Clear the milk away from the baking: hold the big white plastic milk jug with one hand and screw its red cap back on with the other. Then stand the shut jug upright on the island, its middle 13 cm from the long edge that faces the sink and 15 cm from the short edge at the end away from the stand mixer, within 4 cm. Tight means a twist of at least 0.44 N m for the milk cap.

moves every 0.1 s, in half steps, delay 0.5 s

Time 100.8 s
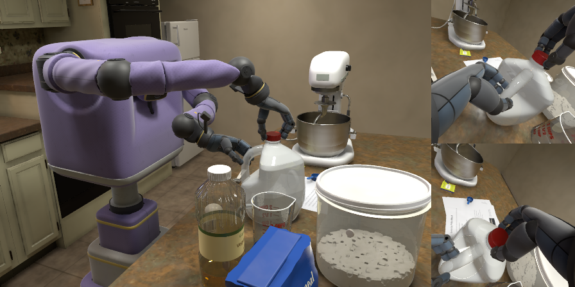C520 R534583487499600501597500524036t516513606i526564606m507564606e441537458 L516603495552550431427484433020t516477605i526441606m507441606e485582582

R499502504
R499504504500504498500
R498506502500526500500
R500504502500550502500
R501504504498560500500
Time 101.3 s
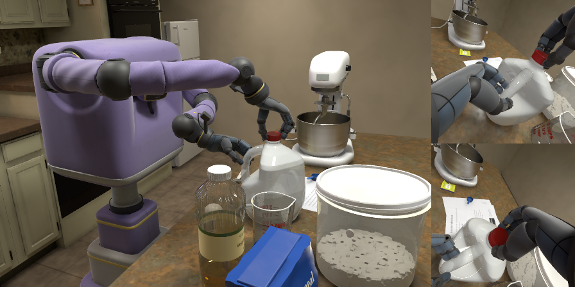C520 R534583487499600500597500524034t516515605i526564606m507564606e441537458 L516603495552550431427484433020t516477605i526441606m507441606e485582581

R500504502498558500500
R498504502500550500500t509530492i500482494m500491498
R498504502500544500500t512530492
R498504500500540500500
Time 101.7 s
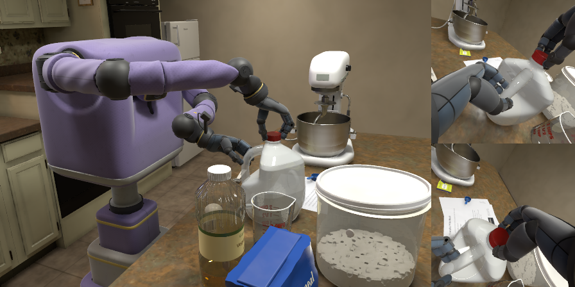C520 R534583487500600501599500516033t514515605i526563606m507563606e441537458 L516603495553550431427484433020t516477605i526441607m507441606e485582581

R498504500500538500500t515530492
R498504502500534500500
R499504504500530500500t517530491
R499504504500520500500
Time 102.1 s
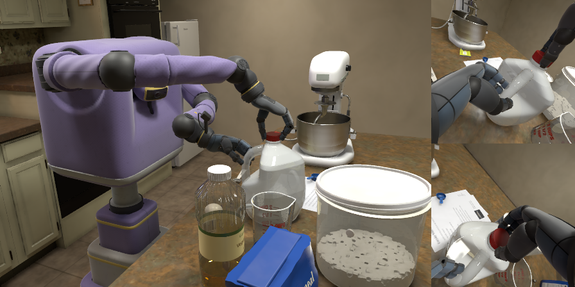C520 R534583487500600500597500475032t509515605i526563606m507563606e443533461 L516603496553550431427484433020t516477605i526441607m507441607e485582581

Rt520530491
Lt501483494i500515494m500509497
hold
Rt522530491m499491498
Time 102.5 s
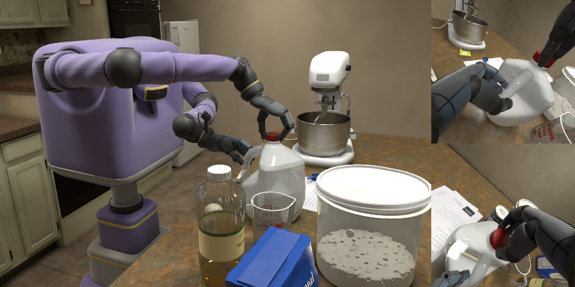C520 R534583487500600500587500451031t508515605i526562606m507562606e445532464 L516603496553550431427484433020t516477605i526441607m507441607e486582582

R501504504500510502500 Lt502482495
R501504504500516502500 Li500516494
R499504504500518500500
R499504504500518500500
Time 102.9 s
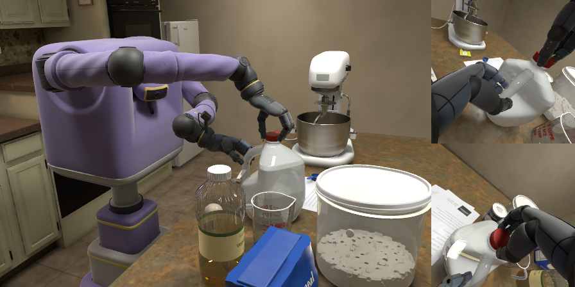C520 R534583487501600500584500445031t507516604i526562606m507562606e446532465 L516603496553550431427485433020t516476605i526441607m507441607e486582582

hold
hold
R499504504500500500500 Lt501487496i500512496m500507498
R499502504500494500500t521528492i499484495m499492498 Lt500496499i500504499m500502499
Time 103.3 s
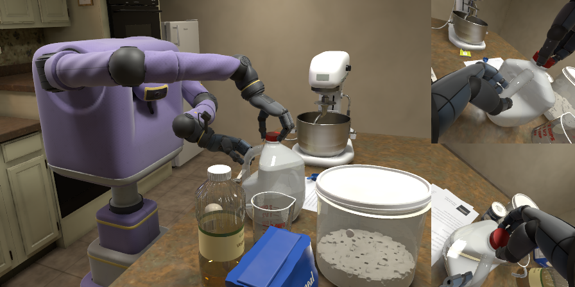C520 R534583487500600500581500442031t508515605i526562606m507562606e447531466 L516603496553550432427485433020t516476605i526440607m507440607e486582582

R499502504500486500500t521527493i499485495m499492498 Lt500501500i500499500m500499500
R501500504500480500500t520526493i499485495m499493498 Lt500503500i500497500m500497500
R499500504502478500500t518525493i499486495m498493498 L496498499t500506500i500496500m500496500
R499498506502478500500i499486495m498493498 L494498501t500511500i500493499m500493499
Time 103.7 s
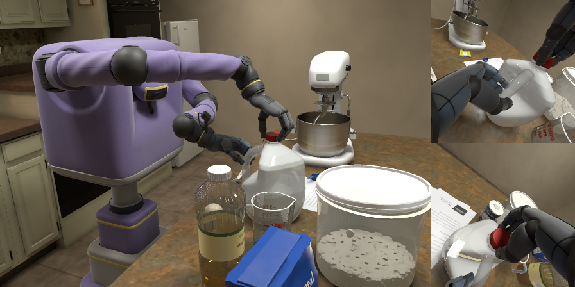C520 R534583487500600500578500437031t508516605i526562606m507562606e448531467 L516603496553550431427485433020t516476605i526440607m507440607e486582582

R499498506500482500500t516526493i499485495m499492498 L495496503t500509500i500494499m500494499
R499498506500486500500t515528492i499483495m499491498 L493496506i500496499m500496499
Rt512530491i499482494 L492496510
Ri499482494 L489496515
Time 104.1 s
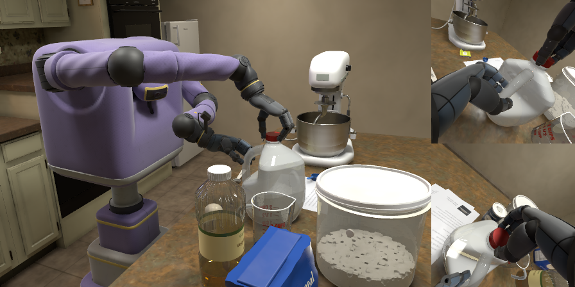C520 R534583487500600500585500447032t512515605i526563606m507563606e446531465 L516603496553550431427485433024t516477605i526437607m507437607e486582582

R499494504t508530491i499482494 L480492522i500502500m500502500
R499488504 L474488532i500503500m500503500e512506520
R499476504 L475488546498502500500i500504500m500505500e519508533
R499462504t505529491i499481493 L481486557498504500500i500504500e524512546
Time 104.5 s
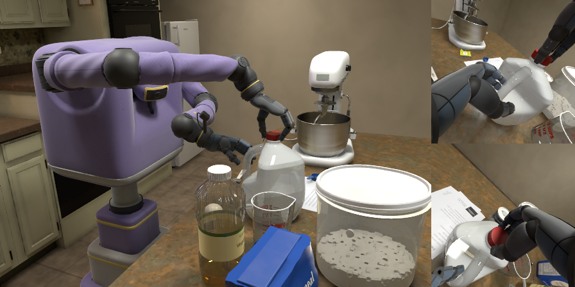C520 R534583487500600500592500461034t519514606i526563606m507563606e444532462 L515603496553550431427485433042t516486605i526429606m507429606e486582582

R495454505t501529491i499481493 L490484569500506500500e527518560
R489452504 L498484580500510500500e522532575
R483452506t499529492 L507484586500512500500e510544590
R479454508 L512484587500512500500e497548597
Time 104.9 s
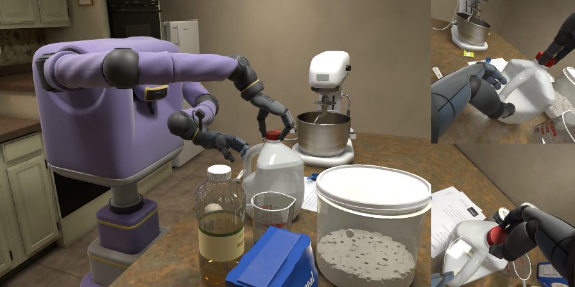C520 R534582487499600501592501462034t522514606i526564606m507564606e444532462 L512602500552550431427484433043t516487605i526429606m507429606e487584585

R479460508 L512484579500512498500e490542590
R479466508 L510486567500510498500e485534577
R485476505 L508490549500506498500e487522554
R491484504 L504492530500504500500e491512535
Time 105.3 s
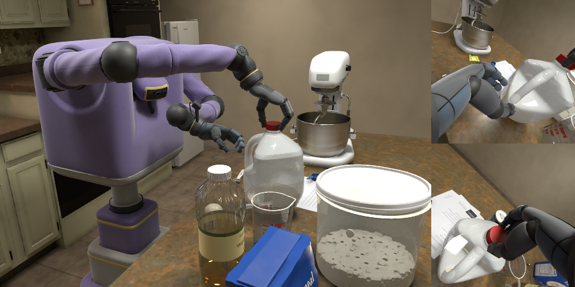C520 R533575487500600500592500461034t524514606i526564607m507564606e443528462 L509599514548550428423484438040t516487605i526432606m507432606e492588598

R494490501 L501496514500502500500e495506515
Rt502528492
hold
hold
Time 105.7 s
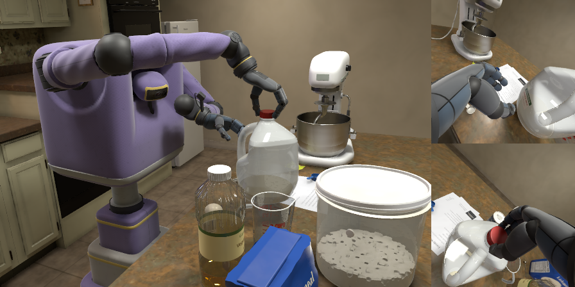C520 R529567489500600500592500461034t521515606i526564607m507564606e441524460 L511596531541550424418484445040t516487605i526432606m507432606e490598618

hold
hold
hold
hold
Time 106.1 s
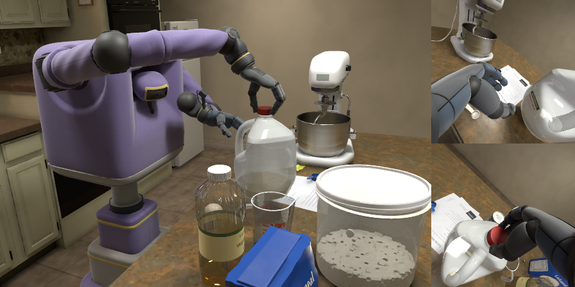C520 R528565489500600501592501461034t521515606i526564607m507564606e440523460 L512596535539550423417484447040t516487605i526432606m507432606e489599622

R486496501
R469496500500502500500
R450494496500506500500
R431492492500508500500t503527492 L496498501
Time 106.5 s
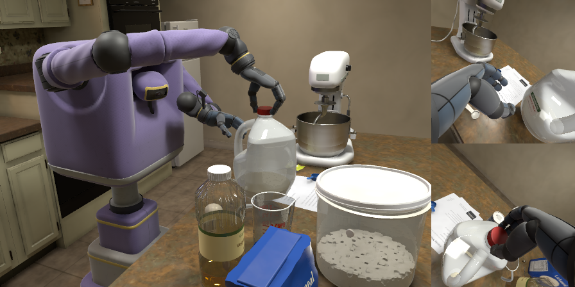C520 R528565489500600501592501461034t518515606i526564606m507564606e440523460 L511596535539550423417484447040t516487605i526432606m507432606e489599622

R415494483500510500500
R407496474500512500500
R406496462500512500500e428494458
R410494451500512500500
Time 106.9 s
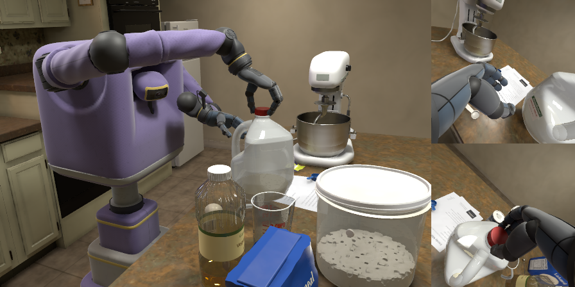C520 R526566489500600500592500460034t518515606i526564606m507564606e438523458 L512596535539550423417484447040t516487605i526432606m507432606e489599622

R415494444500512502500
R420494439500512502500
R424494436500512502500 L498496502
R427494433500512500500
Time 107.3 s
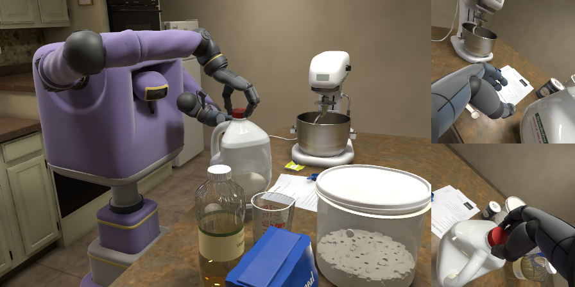C520 R509566484500600500589500454033t517515606i526564607m507564606e426522449 L511596535539550423417484447040t516487605i526432606m507432606e489599622

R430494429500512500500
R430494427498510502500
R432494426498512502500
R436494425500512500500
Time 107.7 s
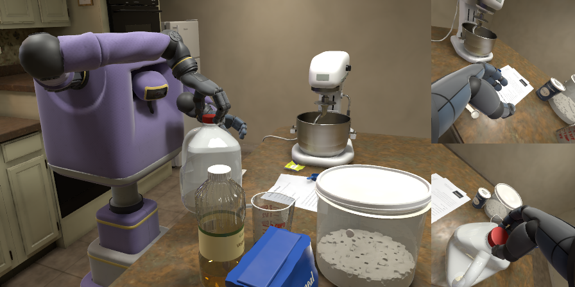C520 R490566472500600500584500445033t516515605i526564607m507564607e407523440 L511596535539550423417484447040t516487605i526432606m507432606e489599622

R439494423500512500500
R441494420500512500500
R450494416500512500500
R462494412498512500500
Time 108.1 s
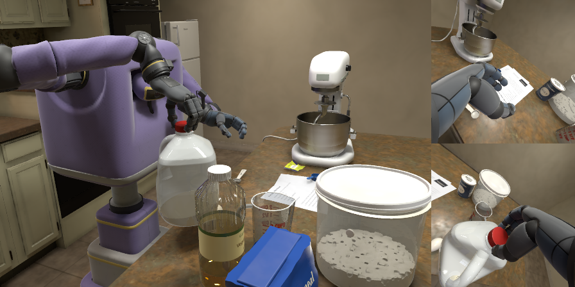C520 R474566456500600500579500438033t516515605i526564606m507564606e387528436 L511595535539550423417484447040t516487605i526432606m507432606e489599622

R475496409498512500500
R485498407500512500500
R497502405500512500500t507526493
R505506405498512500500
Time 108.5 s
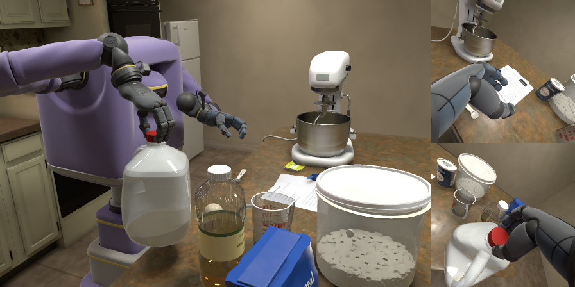C520 R461566438500600501573501431033t516515605i526564607m507564607e370533437 L511595535539550423417484447040t516487605i526432606m507432606e489599622

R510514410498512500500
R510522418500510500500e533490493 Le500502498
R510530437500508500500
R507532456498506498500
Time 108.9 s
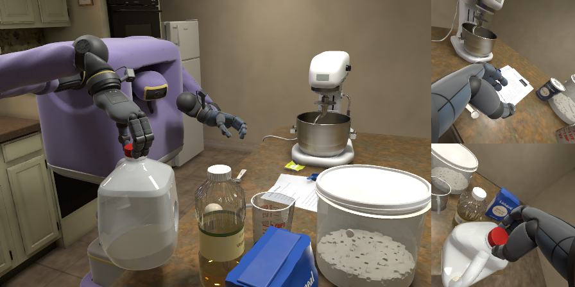C520 R455566417500600501566501425033t516515605i526564607m507564607e364535438 L511595535539550423417484447040t516487605i526432606m507432606e489599622

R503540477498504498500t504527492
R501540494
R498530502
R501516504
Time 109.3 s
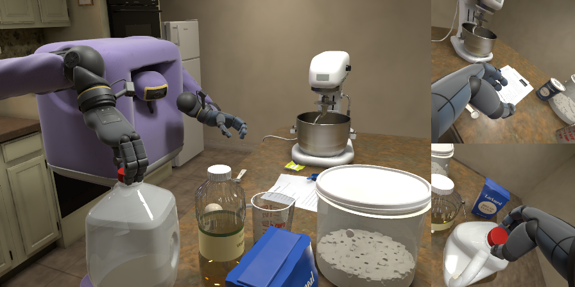C520 R457571396499600501560502420034t518515606i526564606m507564606e370534437 L511596535539550423417484447040t516487605i526432606m507432606e489599622

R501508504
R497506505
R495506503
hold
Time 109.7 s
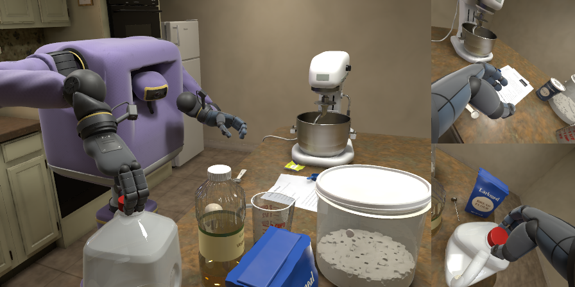C520 R458579389500600500557500418033t517515606i526564606m507564606e373535436 L511595535540550423417484447040t516487605i526432606m507432606e489599622

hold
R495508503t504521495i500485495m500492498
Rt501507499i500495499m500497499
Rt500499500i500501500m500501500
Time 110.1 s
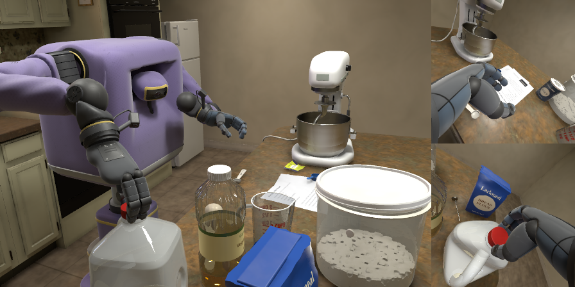C520 R459583389501600500557500418033t517515605i526564606m507564606e374536436 L511595535540550423417484447040t516487605i526432606m507432606e489599622

Rt500497500i500503500m500503500
Rt500495500i500505500m500505500
Rt500489500i500512500m500509500
Rt500491500i500512500
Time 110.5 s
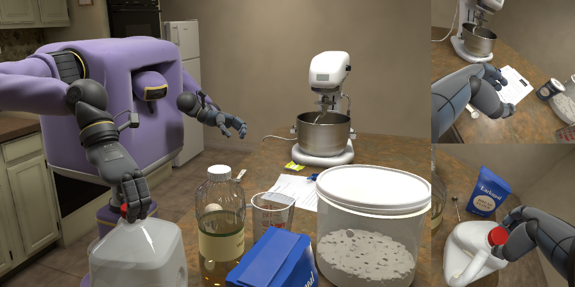C520 R459583389501600500557499418033t517515605i526564606m507564606e374536436 L511595535539550423417484447040t516487605i526432606m507432606e489599622

Rt500495500i500506500
Rt501500500i500501500
Rt500501500
Rt500501500
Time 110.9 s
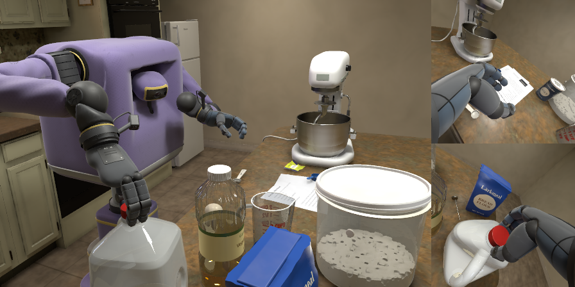C520 R458584389500600500557500418040t517512605i526567606m507567606e374536436 L511596535539550423417484447040t516487605i526432606m507432606e489599622

R500490502
R499482504
R497470505
R493462507500500498500t500495500i500506500m500506500
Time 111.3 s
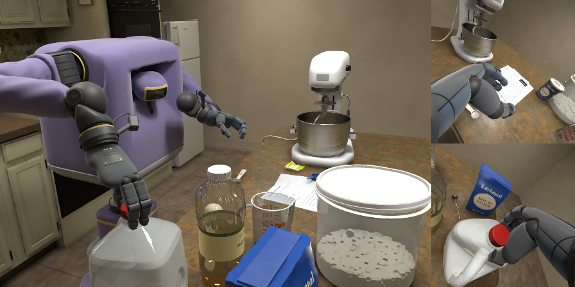C520 R458584389500600500557500418056t517504605i526576606m507576606e373536436 L511595535539550423417484447040t516487605i526432606m507432606e489599622

R488458521503500495500t500492500i500508500m500508500
R481460535506500491500t500493500
R470466551509500486500
R460472563512500481500
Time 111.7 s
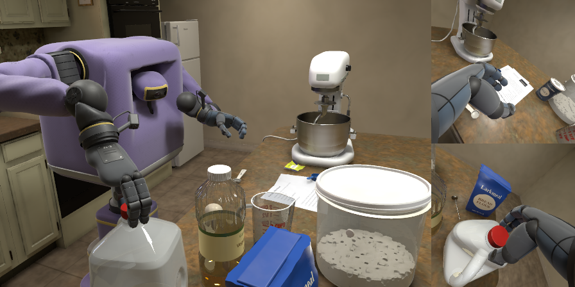C520 R458583389500600500557500418055t517505605i526575607m507575607e374536436 L511595535539550423417484447040t516487605i526432606m507432606e489599622

R455476570514500479500
R454480573516500478500
R459482568514500481500
R465484558511500485500
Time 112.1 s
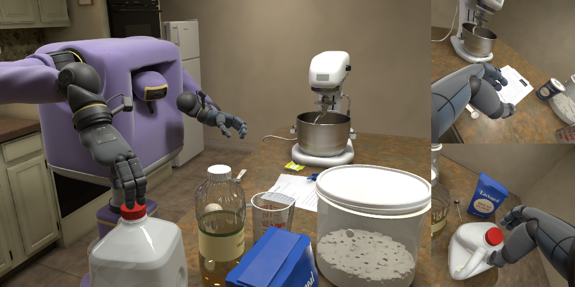C520 R456575393504600503557500418068t517499606i526582607m507582607e369535437 L511595535539550423417484447040t516487605i526432606m507432606e489599622

R476488542508498490500e468518521
R485492526507498493500e480514512
R493494514e491508506
hold
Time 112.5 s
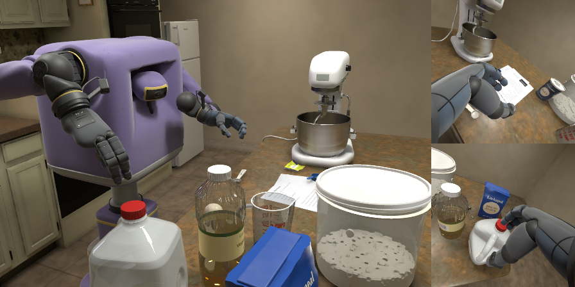C520 R447570407519597513557500418070t517497605i526583607m507583607e353539442 L511595535539550423417484447040t516487605i526432606m507432606e489599622

hold
hold
R499498504
hold
